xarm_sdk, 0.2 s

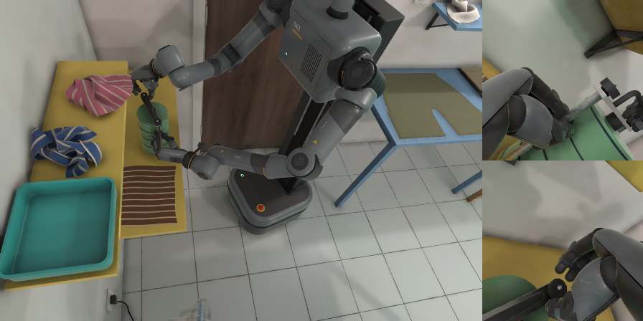R 626 -209 233, 3 -4 -100, 63 -77 5, 35, tips 16 20 123, 26 72 125, 6 72 125, -13 40 64. L 617 -77 148, 2 -100 1, -100 -2 0, 0, tips 17 -42 123, 24 -53 124, 6 -51 124, -13 -55 121. Base. Camera 768 620 1026, -36 -45 -82, -88 45 14
right.set_servo_cartesian([625.6, -209.4, 232.8, 177.2, 0.2, 39.2])
right.set_gripper_position(312)
right.move_thumb(16.3, 20.3, 123.3)
right.move_index(25.8, 72.4, 124.6)
right.move_middle(5.6, 71.8, 124.6)
right.move_ring(-13.2, 40.2, 63.6)
left.set_servo_cartesian([617.3, -76.5, 147.8, -11.7, -89.6, 102.9])
left.set_gripper_position(0)
left.move_thumb(17.2, -41.6, 123.1)
left.move_index(24.0, -53.1, 124.5)
left.move_middle(5.6, -50.7, 123.8)
left.move_ring(-13.3, -54.9, 120.7)
base.move(0.0, 0.0, 0.0)

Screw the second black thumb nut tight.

right.set_servo_cartesian([625.1, -208.7, 233.2, 177.2, 0.2, 39.3])
right.set_gripper_position(310)
right.move_thumb(16.6, 20.4, 123.4)
right.move_index(26.1, 72.5, 124.6)
right.move_middle(5.6, 71.7, 124.3)
right.move_ring(-13.1, 40.0, 66.3)
left.set_servo_cartesian([617.1, -75.5, 148.7, -4.8, -89.5, 96.1])
left.move_thumb(22.7, -65.5, 112.8)
left.move_index(22.0, -33.6, 115.1)
left.move_middle(5.6, -52.6, 124.8)
left.move_ring(-13.3, -49.1, 117.9)
